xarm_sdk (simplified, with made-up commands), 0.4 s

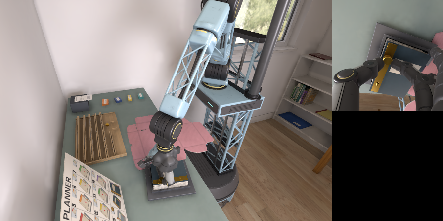R 556 430 82, 0 -5 -100, 11 -99 5, 12, tips 0 -19 175, 30 94 176, 0 16 178, -30 103 174. Base. Camera 728 865 717, -31 -78 -55, -94 35 3
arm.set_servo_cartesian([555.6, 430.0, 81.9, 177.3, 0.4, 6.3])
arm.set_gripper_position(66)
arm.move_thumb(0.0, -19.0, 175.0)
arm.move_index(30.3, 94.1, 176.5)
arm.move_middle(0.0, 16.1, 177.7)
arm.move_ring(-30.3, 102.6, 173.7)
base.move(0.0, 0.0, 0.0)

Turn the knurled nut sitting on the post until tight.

arm.set_servo_cartesian([558.8, 429.7, 82.6, 177.3, 0.3, 6.3])
arm.set_gripper_position(0)
arm.move_thumb(0.0, -18.9, 175.1)
arm.move_index(30.3, 94.2, 176.4)
arm.move_middle(0.0, 16.2, 177.7)
arm.move_ring(-30.3, 103.6, 173.7)
